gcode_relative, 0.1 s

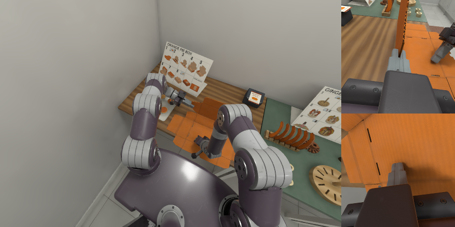R 364 42 19, 43 42 -80, -1 -88 -47, 0. L 514 166 140, 6 -97 -25, -99 -3 -10, 2. Base. Camera 1 37 840, 46 27 -84, 50 -87 0

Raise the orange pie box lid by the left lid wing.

T2 G91 G1 X0.7 Y-0.9 Z-0.1 A0.1 B0.0 C0.2 S42.0
